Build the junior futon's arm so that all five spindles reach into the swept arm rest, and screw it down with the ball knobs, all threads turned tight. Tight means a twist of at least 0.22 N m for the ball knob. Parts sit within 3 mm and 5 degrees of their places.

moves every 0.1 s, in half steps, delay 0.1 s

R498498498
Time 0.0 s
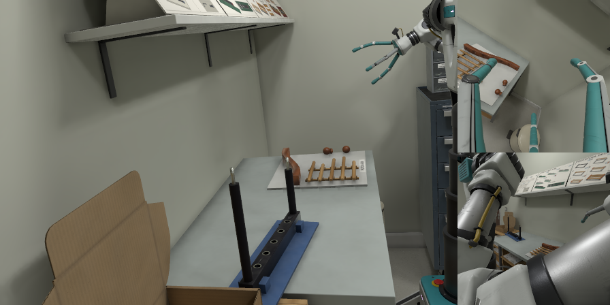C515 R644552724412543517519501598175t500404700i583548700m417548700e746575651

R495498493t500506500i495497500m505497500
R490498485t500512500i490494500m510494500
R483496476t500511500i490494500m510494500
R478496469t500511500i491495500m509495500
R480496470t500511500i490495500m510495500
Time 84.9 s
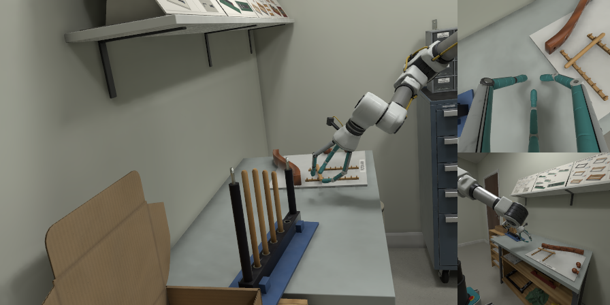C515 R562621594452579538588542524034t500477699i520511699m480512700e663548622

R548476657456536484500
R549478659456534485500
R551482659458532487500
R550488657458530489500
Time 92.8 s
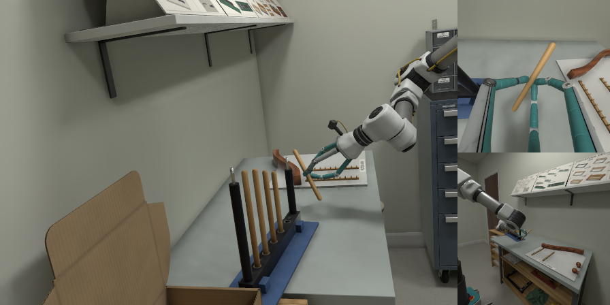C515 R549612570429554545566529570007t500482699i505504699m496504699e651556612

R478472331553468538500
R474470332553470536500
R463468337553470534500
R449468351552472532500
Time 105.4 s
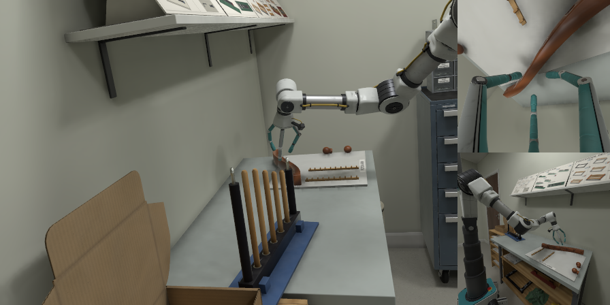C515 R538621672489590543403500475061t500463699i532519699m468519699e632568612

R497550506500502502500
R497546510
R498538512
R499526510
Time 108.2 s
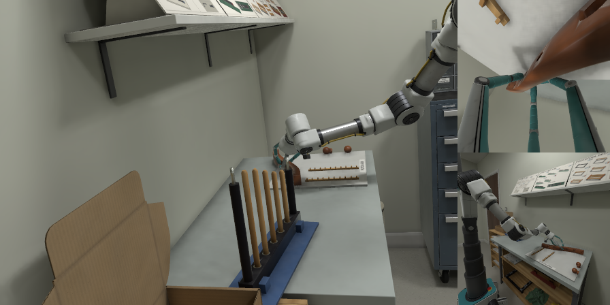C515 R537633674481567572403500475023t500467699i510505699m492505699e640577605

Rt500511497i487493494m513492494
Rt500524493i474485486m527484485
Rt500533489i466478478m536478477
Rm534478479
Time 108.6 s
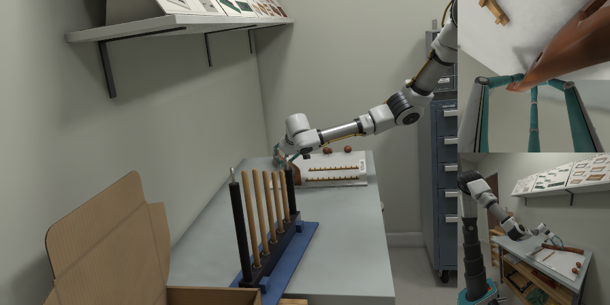C515 R537633674481567572403500475015t500470698i504504698m496504698e640577605

Ri466479479m535478478
R499494496t500531490
hold
R499492496
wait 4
R498482498500498502500e500490512
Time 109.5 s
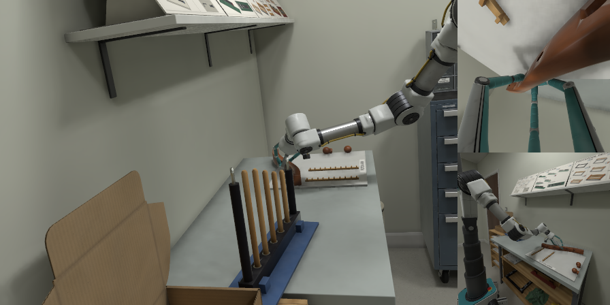C515 R537633674481567572403500475013t500471698i504504697m497504697e640577605

R494464499496496502500
R490434503493488507500
R493406505487480512500
R495388507480470519500
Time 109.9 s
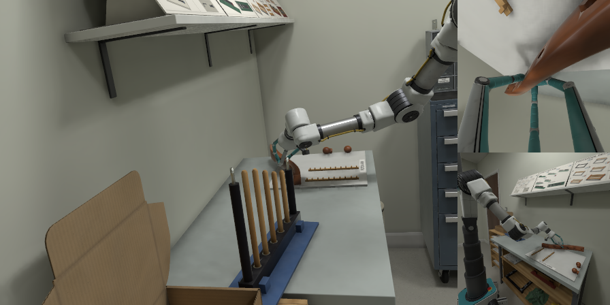C515 R536627674478568570404497472013t500471698i504504697m497504697e641576608

R497380504475462525500
R494386499470458530500
R489396491466456533500
R483406480462458535500
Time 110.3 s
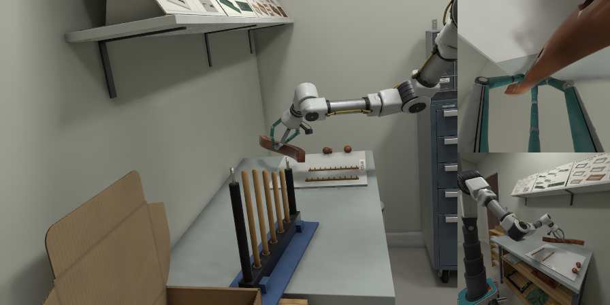C515 R533611674456572554413480456013t500471698i504504697m497504697e652571617

R480412472462458537500
R483418464460462537500
R487420459460464537500
R492422455458466538500
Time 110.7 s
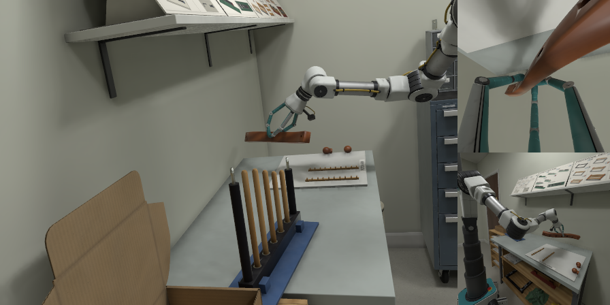C515 R529598669433570526430454445013t500471698i504504697m497504697e663564625

R498424450458466538500
R506426449460468537500
R512426448460470537500
R519426445462472537500
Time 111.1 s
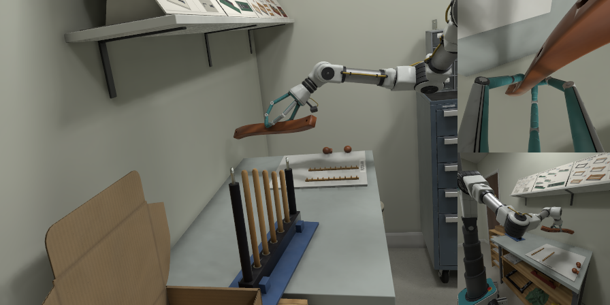C515 R527586659418558499451430447013t500471698i504504697m497504697e671558629

R525426444462472537500
R535424445462472537500
R541422444461472539500
R549422445461470541500
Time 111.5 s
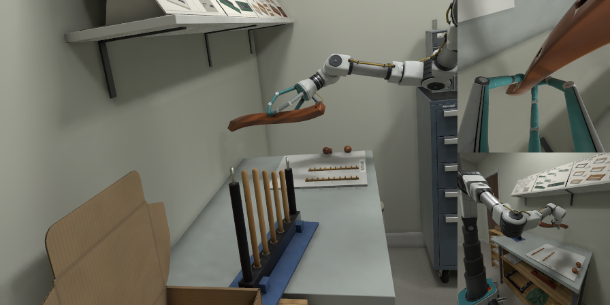C515 R531574650411538476474413458013t500471698i504503697m498504697e679556630

R558422446461468545500
R566424449464468547500
R573430452466466549500
R569444459470468546500
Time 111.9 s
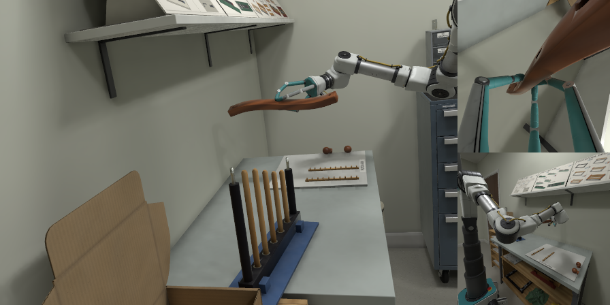C515 R539560640411510456501403475013t500471698i504503697m498504697e682563625

R562462464475470541500
R545480472482476533500
R531492478489482524500
R518498486494488515500
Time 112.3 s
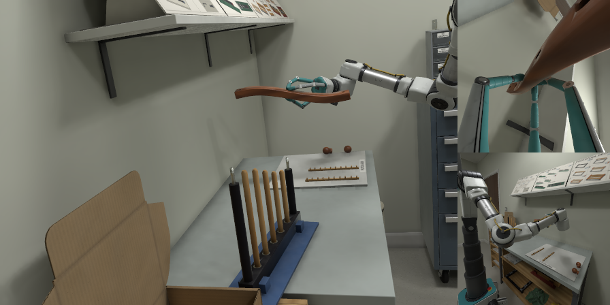C515 R549553635419485444525404489013t500471698i504503697m498504697e679572617

hold
hold
hold
hold
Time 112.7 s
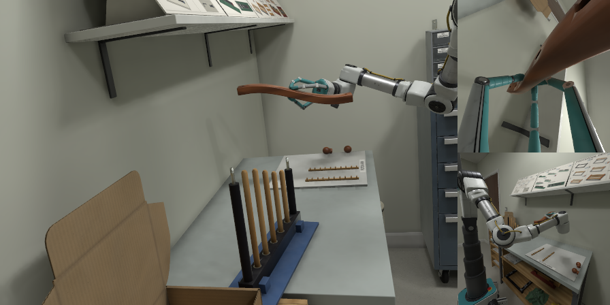C515 R551552634422480441530405492013t500471698i504503697m498504697e677574615

hold
hold
R501498496
R501500496
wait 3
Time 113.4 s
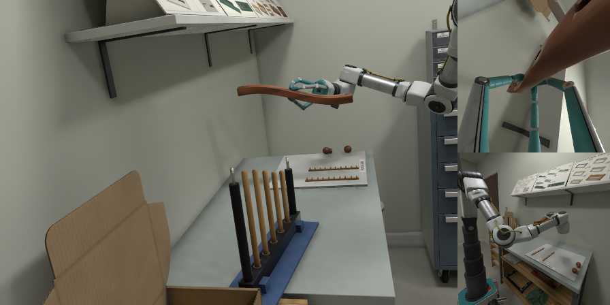C515 R551553634422480441530405492013t500471698i504503697m498504697e676574615

hold
B500500502
B499498508
B498496516
B497493525
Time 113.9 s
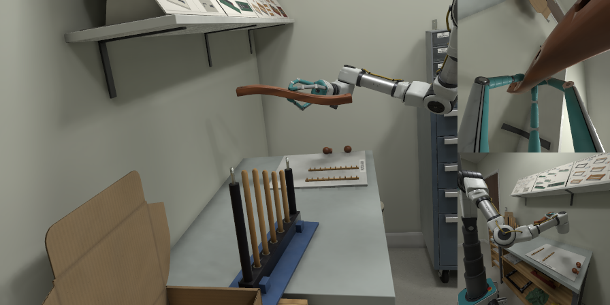C515 R549553632423481440530405493013t500471698i504503697m498504697e676574616

R502496500 B496490534
B494488543
B493486551
B493484558
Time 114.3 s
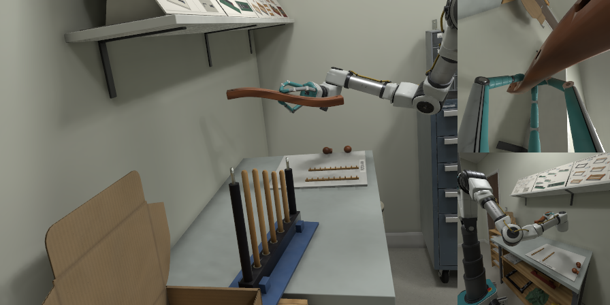C515 R539553624429480432530405496013t500471698i504503697m498504697e668574620

B493482565
B492481571
B492479576
B491478580
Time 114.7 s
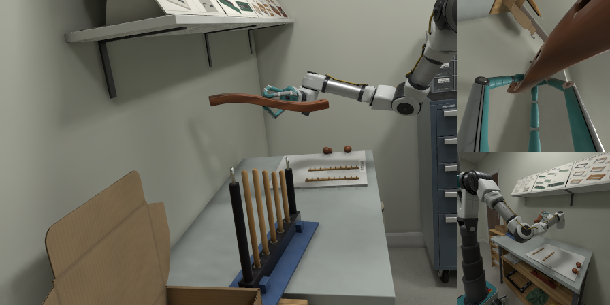C515 R523553606443480420531405502013t500471698i504503697m498504697e651574626

B491477583
B490476586
B490475587
B490475588
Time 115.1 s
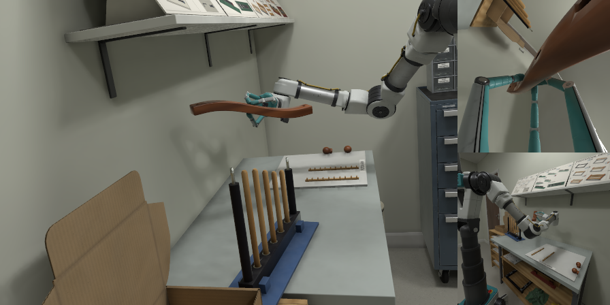C515 R509553580464480409529405509013t500471698i504503697m498504697e629574629

B491476587
B491477586
B491477583
B491478580
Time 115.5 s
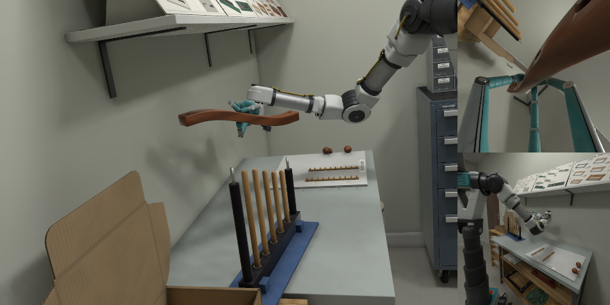C515 R501553550488480403526405516013t500471698i504503697m498504697e605574627

B491479575
B492481570
B493482565
B493484558
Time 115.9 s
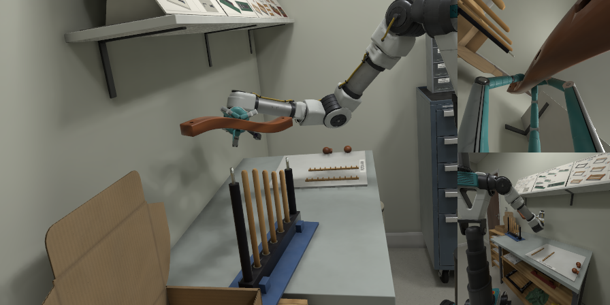C515 R500553523508480402523405521013t500471698i504503697m498504697e585574620

B494486551
B495488543
B496491534
B496493525
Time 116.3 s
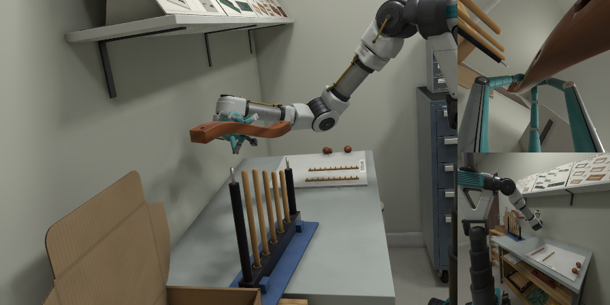C515 R502553505522480404519405524013t500471698i504503697m498504697e572574613

B498496516
B499498508
hold
hold
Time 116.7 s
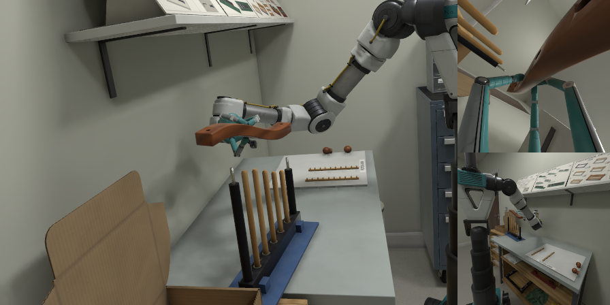C515 R504553500526480405518405525013t500471698i504503697m498504697e568574610

hold
hold
hold
R510502503494496501500
R517510504490492499500
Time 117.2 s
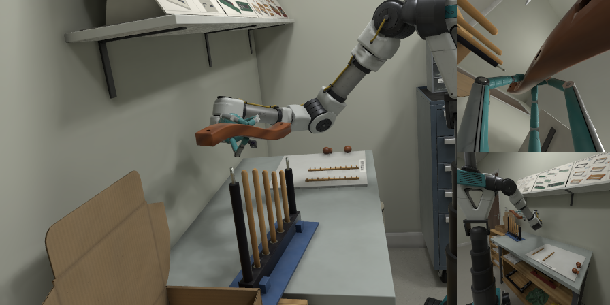C515 R504553500526481405518405525013t500471698i504503697m498504697e568574610

R526532499484488500500
R529548492482486500500
R527554487
R518544484
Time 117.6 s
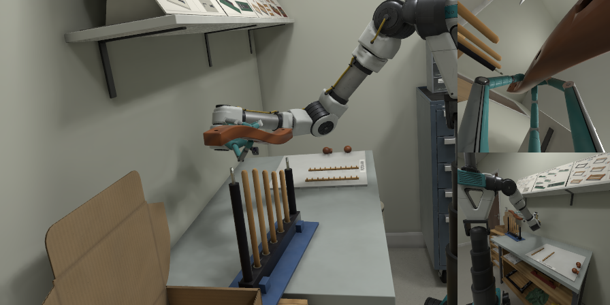C515 R507557501530474408517407532013t500471698i504503697m498504697e569577606

R513526488
R507512493500498500500
hold
hold
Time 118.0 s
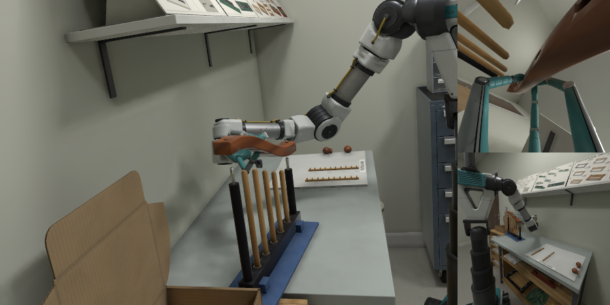C515 R509563499533471410516408535013t500471698i504503697m498504697e570579601

R504496499
hold
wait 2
R504494501
hold
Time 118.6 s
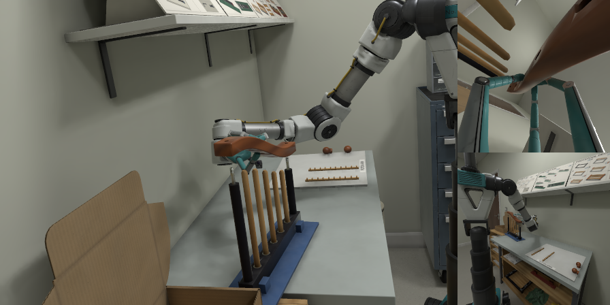C515 R509563499533471410516408535013t500471698i504503697m498504697e570579601

hold
R504494499
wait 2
R504498499
R504502498500498498500
R503508496501496494500
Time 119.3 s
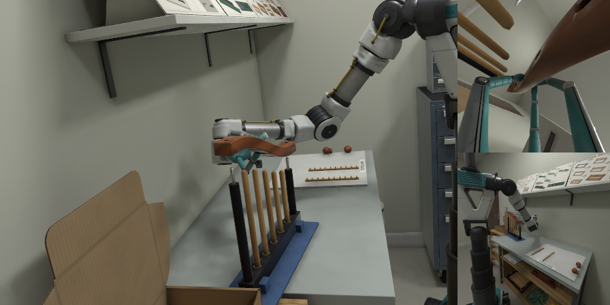C515 R509563499533471410516408535013t500471698i504503697m498504697e570579601

R501512494501494492500
R501514494501496492500
R503510496501496494500
hold
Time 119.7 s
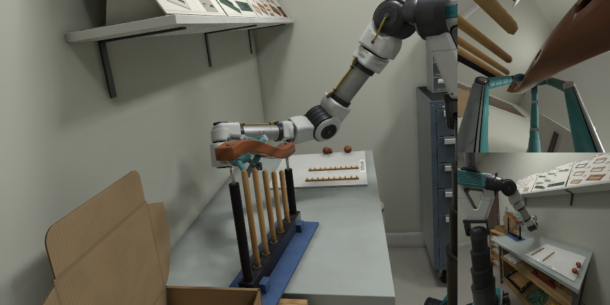C515 R509565498534471411512407535013t500471698i504503697m498504697e569579599

hold
hold
hold
R504498499
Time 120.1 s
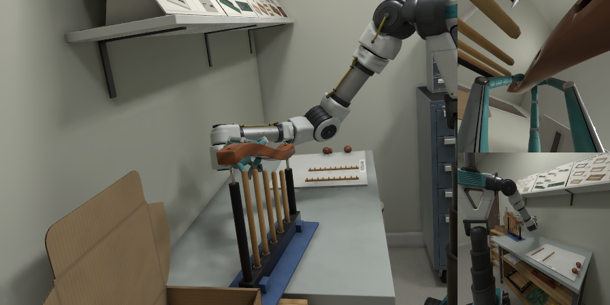C515 R509566498535470411510407535013t500471698i504503697m498504697e569579599

R504500499
R504502499
R504504499
R504506499502498500500
R504506499
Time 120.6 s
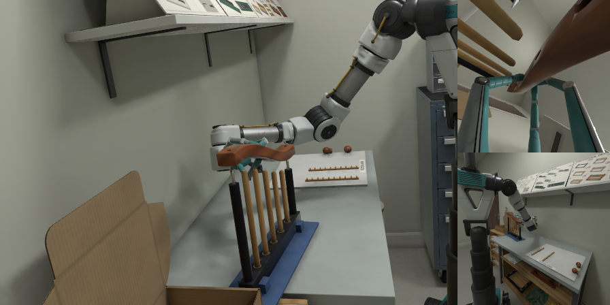C515 R509567498535470411510407535013t500471698i504503697m498504697e569579598

R504506499
R504506499500500500500
R504506499
R504504499
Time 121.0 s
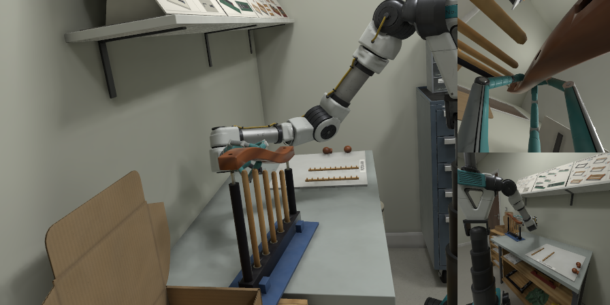C515 R509568498535471411509406534013t500471698i504503697m498504697e568579598

R504502501
hold
hold
hold
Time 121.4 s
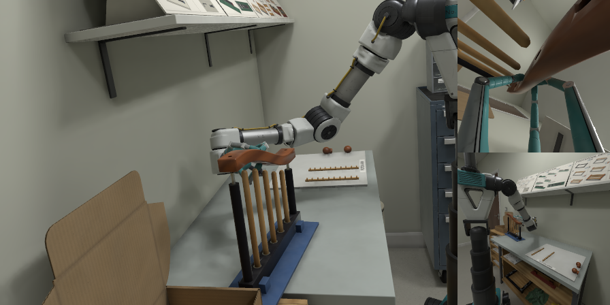C515 R509570498535471411509407534013t500471698i504503697m498504697e568579598

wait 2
R504498499
R504502499
R504506499
R504508499e492494497
R504510499
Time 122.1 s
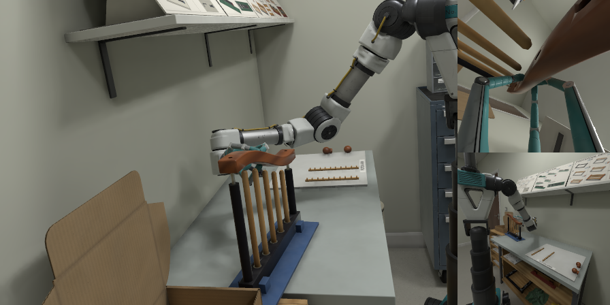C515 R509570498535471411509407534013t500471698i504503697m498504697e569579597

R504510499
R504510499
R504510499
R504510499
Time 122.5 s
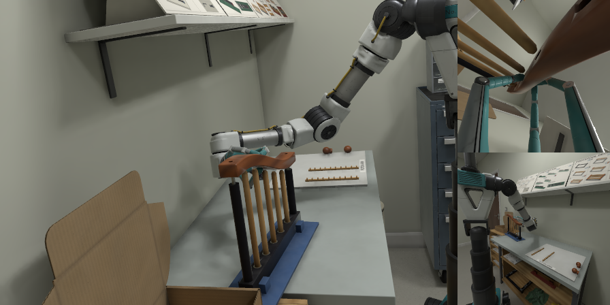C515 R509573498535471411509407534013t500471698i504503697m498504697e568579597

R504510499
R504510499
R504510499
R504508499
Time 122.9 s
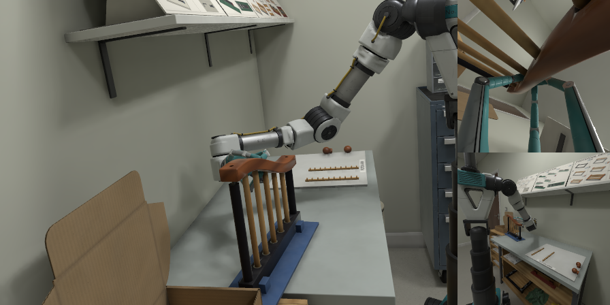C515 R509575498535471411509407534013t500471698i504503697m498504697e568579596

R504508499
R504506499
hold
hold
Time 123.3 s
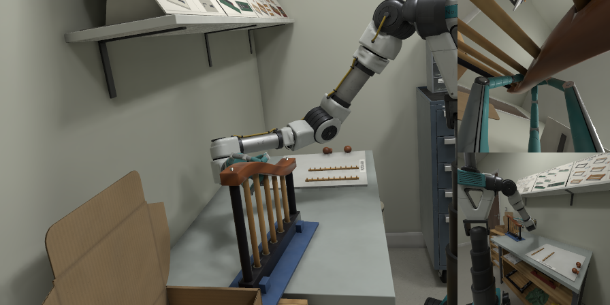C515 R509577498535471411509407534013t500471698i504503697m498504697e568579595

hold
R504500501t500524493i473484485m526483485
Rt500508498i491494496m509494496
Rt500499500i501500500m499500500
Rt500499500i501500500m499500500
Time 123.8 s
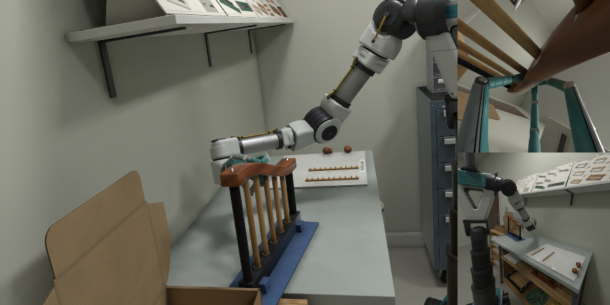C515 R509577498535471411509407534014t500471698i505504698m497505698e568579595

Rt500498500i501500500m499500500
Rt500498500i501500500m499500500
Rt500494501i506503500m493502500
Rt500491501i518508500m481508500
R502496500t500494501i521510500m474511500
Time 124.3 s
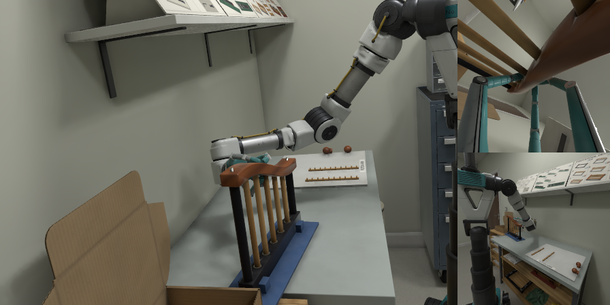C515 R509578498535471411509407534024t500466698i509507698m494507698e568579595

Rt500498501i513507501m484507501
R502496502t500502501i504502501m496502501
R496498513502502504500t500503500
R485496528507502509500i498499500
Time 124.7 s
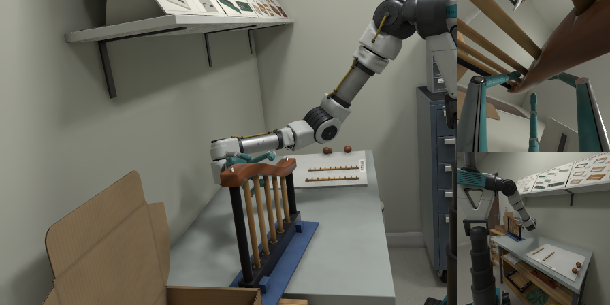C515 R509578498535471411509407534057t500461700i528516699m471517699e568579595

R458482548518506518500t500505500i497499500m503498500
R433466557528510527500t500505500
R418454549535514534500t500505500e444430552
R418452535537516536500t500505500
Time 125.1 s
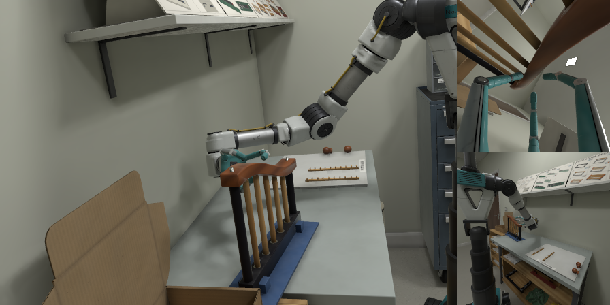C515 R503577504535480408517405527048t500467700i525515699m475515699e565575599

R438462518532514530500t500507499i491494498m509495498
R459472507523512521500t500502500i500499500m501500500
R480484501514508512500i502501501m498501501
R492492499507504507500
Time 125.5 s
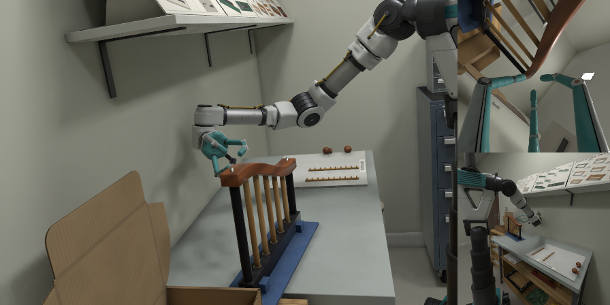C515 R491572507529502404535407509036t500473699i520511698m480512698e558566606

hold
hold
hold
hold
B500501497
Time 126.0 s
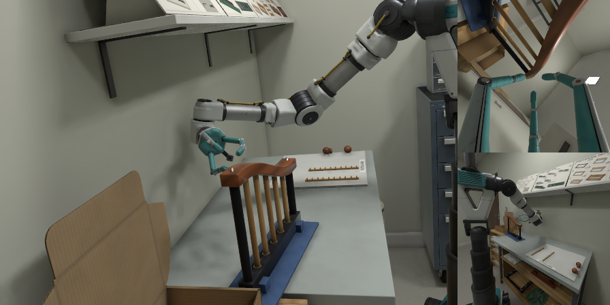C515 R489572507528506404538407505043t500472699i524514700m476514700e558565607

B500501490
B500502482
B500503475
R504496501 B499505467
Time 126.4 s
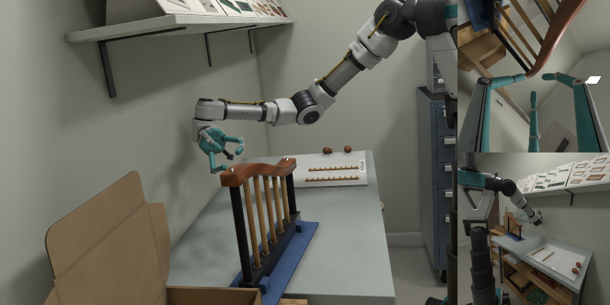C515 R489572512525506403538407504043t500472699i524514700m476514700e560565609

B499506460
B499507453
B500507447
B500508441
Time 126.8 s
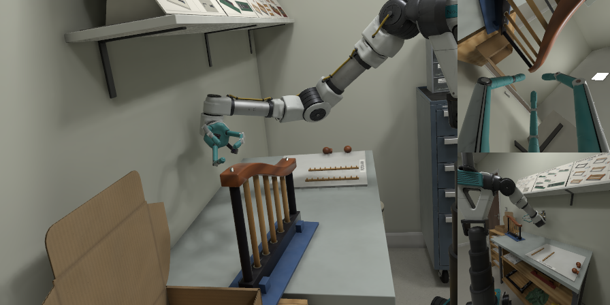C515 R488572530514506401538407500043t500472699i524514700m476514700e569565619

B500509435
B499509430
B499510425
B499510421
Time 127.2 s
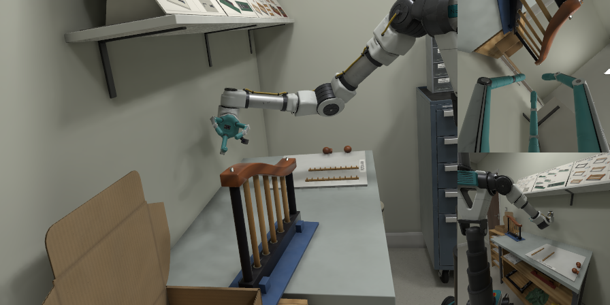C515 R490572560496506400537407493043t500472699i524514700m476514700e586565633

B500511418
B500512415
B499512413
B499512411
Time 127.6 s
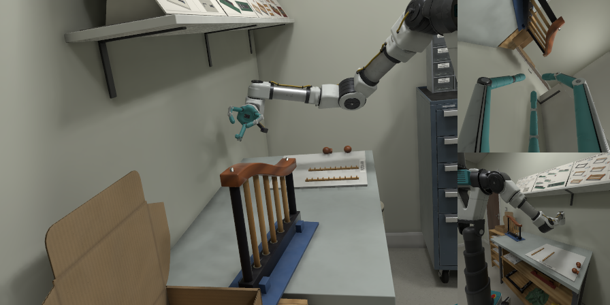C515 R501572597474506404535407485043t500472699i524514700m476514700e611565646

B499512410
B500512410
B500512411
B500512412
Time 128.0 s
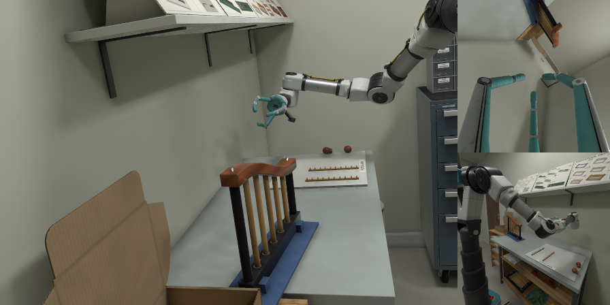C515 R523572634450506414530407477043t500472699i524514700m476514700e642565653

B499512414
B499511417
B499511420
B499511423
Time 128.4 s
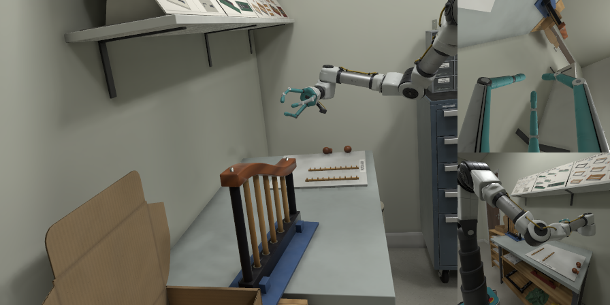C515 R552572663430506428523407470043t500472699i524514700m476514700e672565653

B499510427
B500509433
B500508438
B500508444
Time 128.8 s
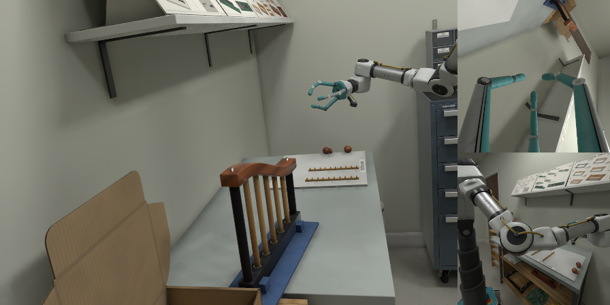C515 R582572681417506444517407466043t500472699i524514700m476514700e697565647

B499507450
B499506457
B499505464
B500504471
